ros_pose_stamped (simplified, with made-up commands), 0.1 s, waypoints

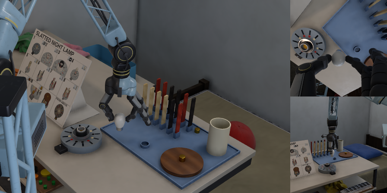R 612 -275 133, -1 0 -100, 2 -100 0, 39, tips 0 -33 175, 30 99 174, 0 30 177, -30 107 171. Base. Camera -799 -397 1053, 86 2 -51, 5 -100 5
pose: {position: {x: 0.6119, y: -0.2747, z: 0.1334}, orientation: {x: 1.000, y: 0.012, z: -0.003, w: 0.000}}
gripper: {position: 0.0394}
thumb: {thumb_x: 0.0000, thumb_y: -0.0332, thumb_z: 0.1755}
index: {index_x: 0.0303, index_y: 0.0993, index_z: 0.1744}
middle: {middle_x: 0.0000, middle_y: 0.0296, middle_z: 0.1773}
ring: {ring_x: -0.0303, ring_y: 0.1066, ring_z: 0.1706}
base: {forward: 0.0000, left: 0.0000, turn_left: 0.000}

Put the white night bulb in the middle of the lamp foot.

pose: {position: {x: 0.6136, y: -0.2056, z: 0.1427}, orientation: {x: 0.951, y: 0.308, z: -0.003, w: -0.003}}
gripper: {position: 0.0251}
thumb: {thumb_x: 0.0000, thumb_y: -0.0247, thumb_z: 0.1734}
index: {index_x: 0.0303, index_y: 0.0964, index_z: 0.1760}
middle: {middle_x: 0.0000, middle_y: 0.0186, middle_z: 0.1739}
ring: {ring_x: -0.0303, ring_y: 0.1000, ring_z: 0.1744}
base: {forward: 0.0007, left: 0.0000, turn_left: 0.000}
